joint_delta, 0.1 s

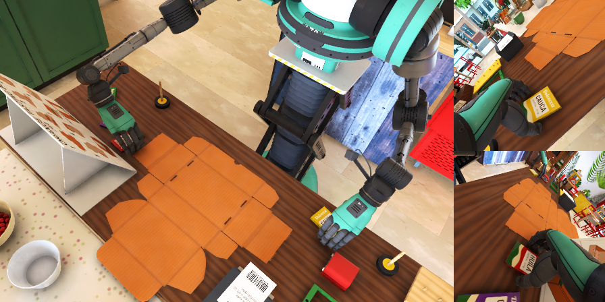R joints 57 36 -47 42 95 -84 -95, 546 -303 904, 1 1 -100, 3 100 1, 72, tips 15 1 124, 21 90 125, 4 86 125, -13 87 121, -28 95 107. L joints -12 21 17 120 36 -74 -17, 394 330 904, 0 -1 -100, -98 22 0, 69, tips 15 -5 124, 21 -90 125, 4 -88 124, -13 -87 121, -27 -92 108. Torso joints 360. Base. Camera 913 310 1750, -50 -34 -80, -63 78 6

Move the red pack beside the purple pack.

R500515506531503490521503t500497499i500500501m500500500r500502500l500497501 L507508506517506475512501t500499500i500502500m500497501r500500500l499499500 B500500500
